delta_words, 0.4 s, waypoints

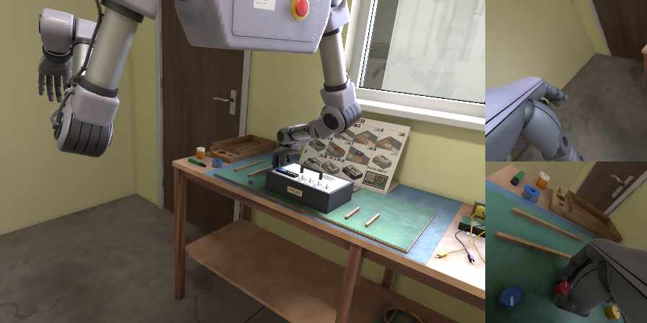R 190 506 1370, 0 100 0, -42 0 91, 16, tips 15 28 125, 21 59 126, 5 59 126, -11 40 66, -27 38 60. L -493 182 963, 0 100 0, 56 0 -83, 96, tips 15 12 123, 26 -105 124, 5 -106 125, -16 -106 122, -40 -102 103. Base. Camera 536, 2 32 95, 100 -7 0

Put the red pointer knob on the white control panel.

R up 6 close 16t502516496i499493497m500495497r500500497l500500496 L right 0t500500500i500500500m500500500 B500500500
